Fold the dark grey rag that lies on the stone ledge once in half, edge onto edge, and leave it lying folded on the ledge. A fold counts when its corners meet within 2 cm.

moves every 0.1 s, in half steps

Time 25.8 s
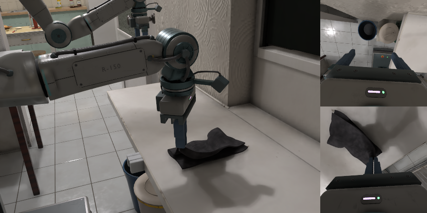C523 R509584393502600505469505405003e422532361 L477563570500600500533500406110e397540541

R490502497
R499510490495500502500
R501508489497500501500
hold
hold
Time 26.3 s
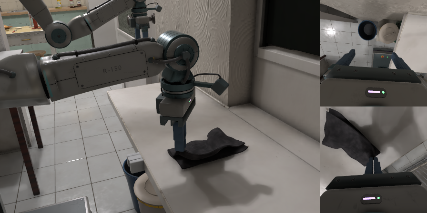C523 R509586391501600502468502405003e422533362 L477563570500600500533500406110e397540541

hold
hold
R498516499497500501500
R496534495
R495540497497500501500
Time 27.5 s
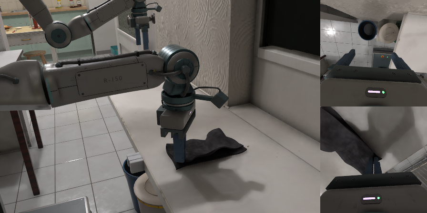C523 R509592390500600500468500405003e422535365 L477563570500600500533500406110e397540541

R496500491500500500525
R494500485
R491500484500500500537
R491498484
R492496485
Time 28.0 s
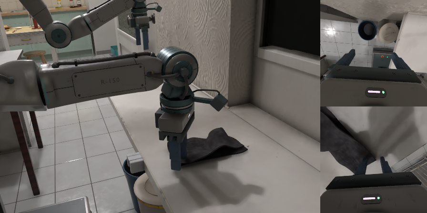C523 R508593388500600500468500405040e421534363 L477563570500600500533500406110e397540541

R495496488
hold
hold
hold
R497476501500498500500
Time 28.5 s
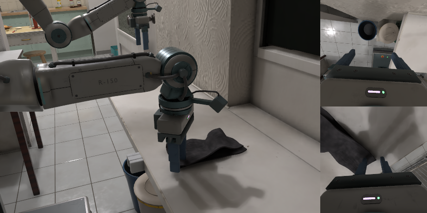C523 R507593386500600500468500405040e420533361 L477563570500600500533500406110e397540541

R497456501499492497509
R500444500499480497500
R504444502500466496516
R510448503500458496500
R513450505500456496507
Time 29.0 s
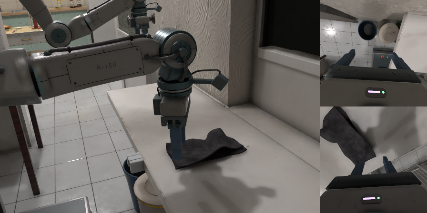C523 R508583386502600500487501401063e421530357 L477562570500600500533500406110e397540541

R520452504500454496500
R524452506502454496507
R532454508502454496500
R536454508500454496507
R541456509500454496500
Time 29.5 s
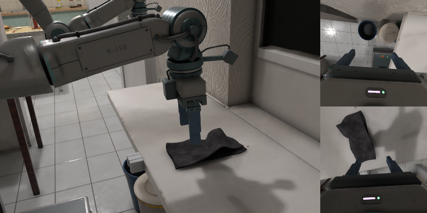C523 R515573388505600502521501402077e426528356 L477563570500600500533500406110e397540541

R544458510500454496507
R551460512500454496500
R552464513500456496504
R553468511500460496500
R549472511500464496500
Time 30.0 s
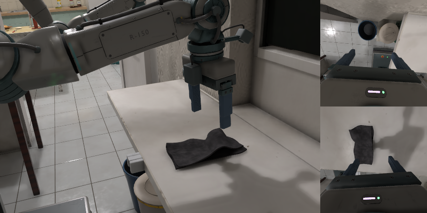C523 R526566389506600504550501414088e436527361 L477563570500600500533500406110e397540541

R536480508499472497500
R524484506499480497500
R511490504
R504494502501496498503
hold
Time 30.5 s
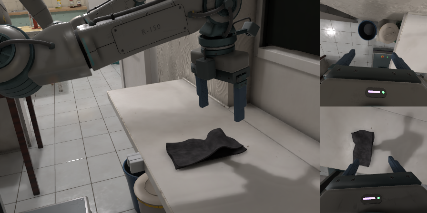C523 R531564390507600505560500420088e440526365 L477563570500600500533500406110e397540541

hold
hold
hold
hold
hold
hold
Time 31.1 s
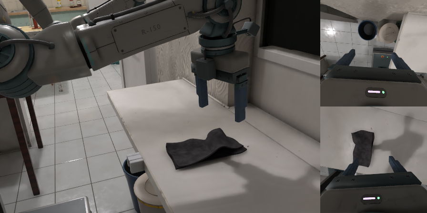C523 R531564390507600505560500420091e440526364 L477563570500600500533500406110e397540541

R497496501
hold
hold
hold
hold
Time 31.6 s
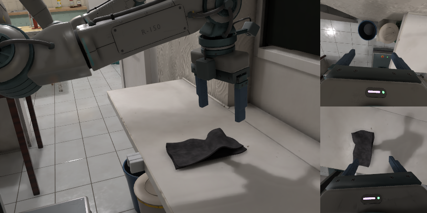C523 R531564390507600505560500420091e440526364 L477563570500600500533500406110e397540541

done
